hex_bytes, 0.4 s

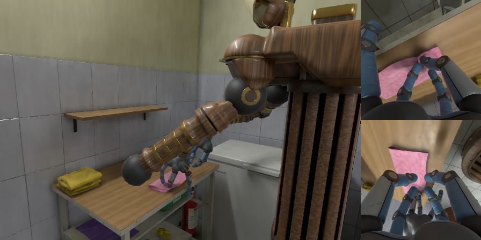R 91 489 1246, -46 88 -9, 31 6 -95, 30, tips 0 -25 179, 25 0 179, 0 24 179, -25 0 179. L -41 557 1103, -32 94 9, -26 0 -96, 2, tips 0 12 179, 115 0 177, 0 -9 180, -41 0 183. Base. Camera 592, 0 17 98, 100 -3 0

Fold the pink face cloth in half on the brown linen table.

800800800800800800D8B8008008008008008008008008008008008008057FF8208068A27FEFFF8008008008008008008008008008398007ED800800800
